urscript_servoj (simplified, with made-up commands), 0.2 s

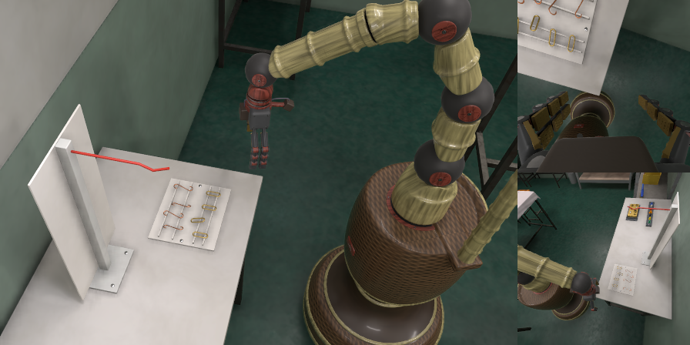R joints 22 2 19 104 0 53 -19, 496 -182 106, 2 0 -100, -5 -100 0, 132. Torso joints 25. Base. Camera 737 744 1138, -18 -62 -76, -98 20 6
servoj([0.3772, 0.0432, 0.3386, 1.8094, 0.0073, 0.9279, -0.3345])
rq_move(0)
set_torso([0.025])
set_base([0.000, 0.000, 0.0000])

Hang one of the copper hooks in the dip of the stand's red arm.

servoj([0.3278, 0.0881, 0.3426, 1.7558, -0.0032, 0.8598, -0.1500])
rq_move(77)
set_base([0.000, 0.000, 0.0001])
